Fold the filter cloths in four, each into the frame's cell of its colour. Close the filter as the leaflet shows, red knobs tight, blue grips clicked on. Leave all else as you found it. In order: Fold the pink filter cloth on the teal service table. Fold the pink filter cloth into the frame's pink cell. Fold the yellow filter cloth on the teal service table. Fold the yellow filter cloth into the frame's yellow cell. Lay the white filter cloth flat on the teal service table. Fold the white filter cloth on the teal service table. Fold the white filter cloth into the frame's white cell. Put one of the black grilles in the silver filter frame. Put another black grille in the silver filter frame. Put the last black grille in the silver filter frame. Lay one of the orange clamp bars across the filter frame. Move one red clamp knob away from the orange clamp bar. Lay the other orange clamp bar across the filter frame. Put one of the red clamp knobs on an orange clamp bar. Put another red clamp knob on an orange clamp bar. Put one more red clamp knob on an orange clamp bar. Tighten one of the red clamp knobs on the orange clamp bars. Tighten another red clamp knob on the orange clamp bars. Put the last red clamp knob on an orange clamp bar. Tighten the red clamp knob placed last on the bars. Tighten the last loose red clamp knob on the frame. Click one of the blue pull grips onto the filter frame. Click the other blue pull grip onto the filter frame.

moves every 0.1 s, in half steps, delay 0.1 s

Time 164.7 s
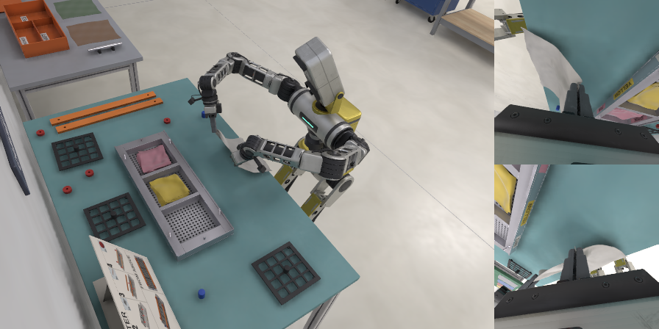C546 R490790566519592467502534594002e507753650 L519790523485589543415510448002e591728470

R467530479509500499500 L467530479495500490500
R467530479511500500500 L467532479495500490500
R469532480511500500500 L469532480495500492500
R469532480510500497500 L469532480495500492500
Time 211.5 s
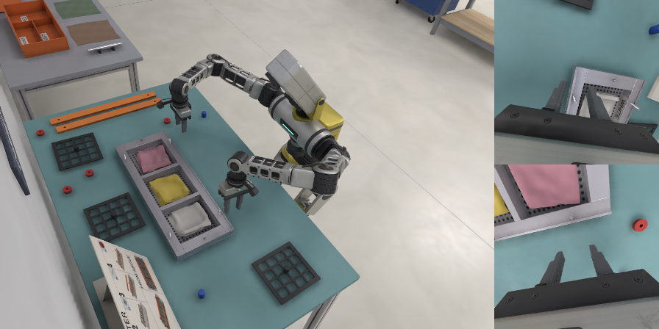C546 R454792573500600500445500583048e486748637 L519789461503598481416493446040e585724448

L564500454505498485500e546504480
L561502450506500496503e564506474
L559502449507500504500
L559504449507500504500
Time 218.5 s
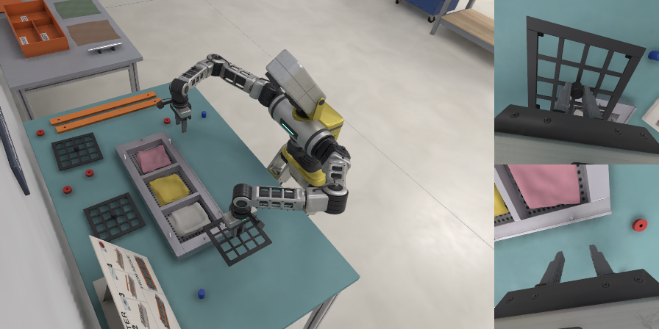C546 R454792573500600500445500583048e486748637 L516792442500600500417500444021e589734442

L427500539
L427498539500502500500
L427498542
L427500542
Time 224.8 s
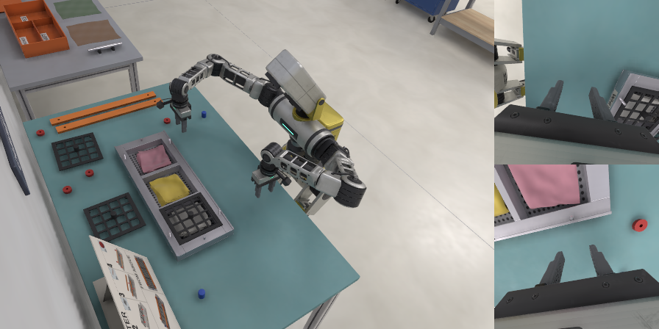C546 R454792573500600500445500583048e486748637 L545786483500600500416500445050e604726442

B491500500
B481500500
B476500500
B483500500
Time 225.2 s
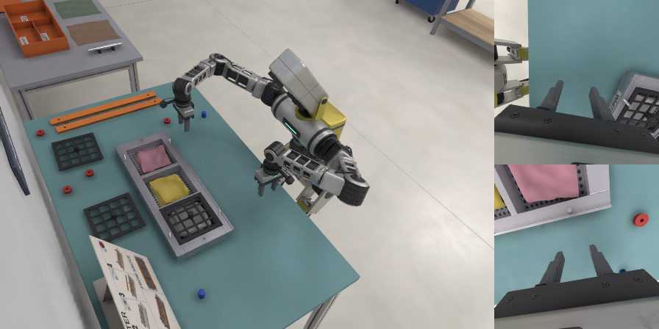C546 R460791577500600500445500583048e492748641 L551786487500600500416500445050e609726445

B494500502
B501500507
B502500514
B501500521
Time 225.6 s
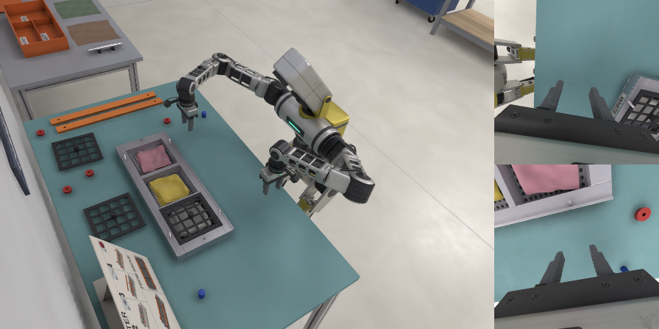C546 R461792575500600500443500582048e491748639 L553786486500600500417500444050e613726446

B500500527
R499500497 B500500533
B500500540
L503500499 B499500546
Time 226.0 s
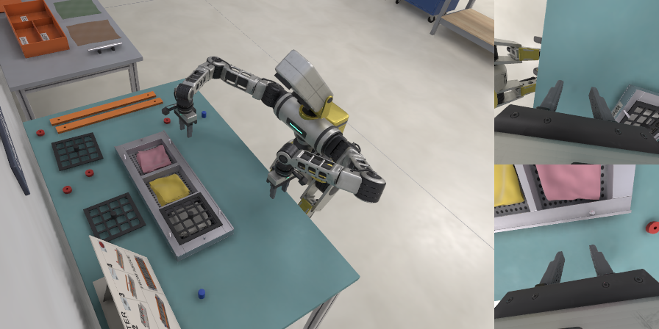C546 R461791561500600500435500576048e484748628 L561786482500600500423500436050e625726448

B499500552
B500500557
B500500562
B500500567
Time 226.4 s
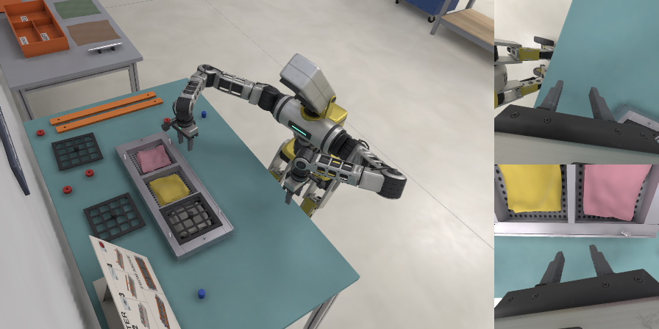C546 R464792538500600500423500564048e476748608 L576786477500600500435500424050e645726454

R501500499 B500500571
B500500574
B500500577
B500500580
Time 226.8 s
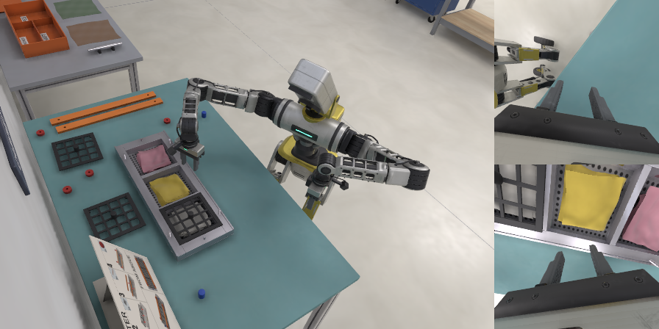C546 R473792508500600500411500546048e470748579 L597786475500600500454500411050e668726467

L502500499 B500500582
B500500583
L500500500500498500500 B500500584
B500500585
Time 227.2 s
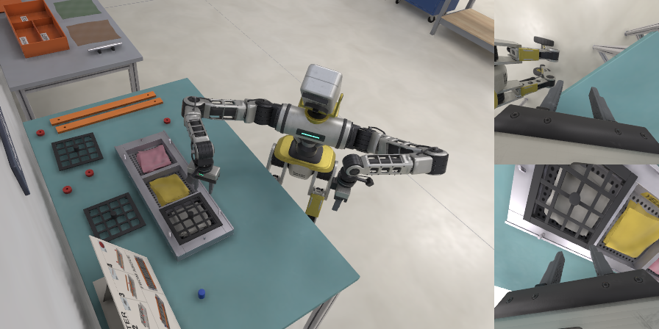C546 R492792479500600500402500522048e471748547 L620786477500600500478500402050e691727488

B500500585
B500500584
B500500582
B500500580
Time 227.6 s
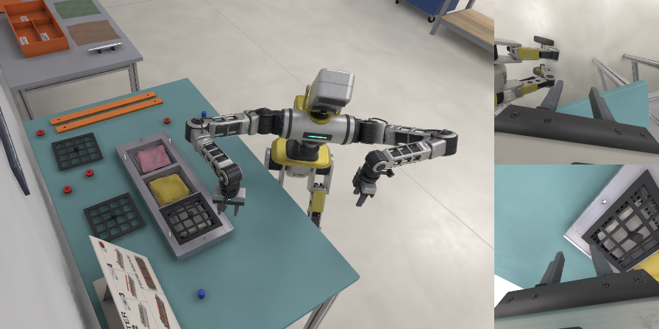C546 R517792455500600500400500497048e480748515 L642786485500600500504500400050e708727514

B500500578
B500500575
B500500572
B500500568
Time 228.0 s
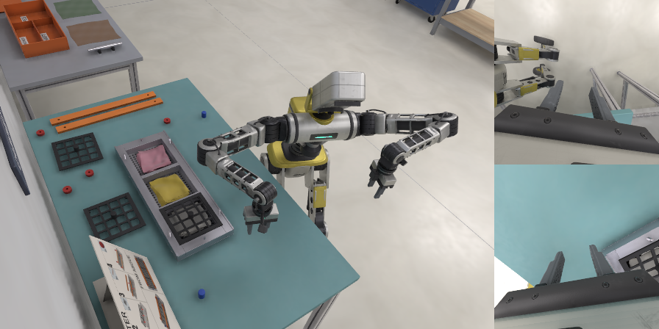C546 R545792439500600500403500474048e494748489 L659786497500600500526500404050e717727540

B500500564
B500500559
B500500553
B500500547
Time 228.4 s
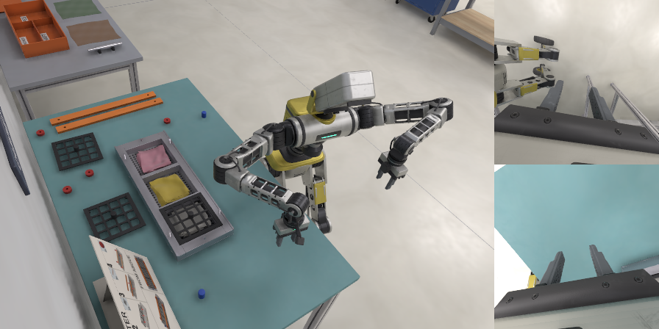C546 R569792432500600500410500457048e510748472 L671786509500600500543500410050e720727562

R497500501 B500500542
B500500536
B500500529
L498500499 B500500523
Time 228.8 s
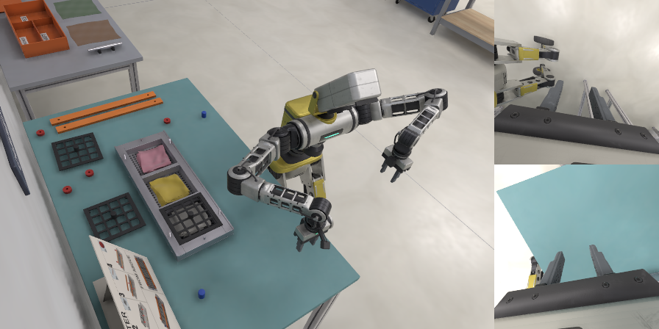C546 R584792429500600500415500447048e521748463 L676786518500600500553500415050e719726576

B500500516
R498500499 L499500497500502500500 B500500509
hold
hold
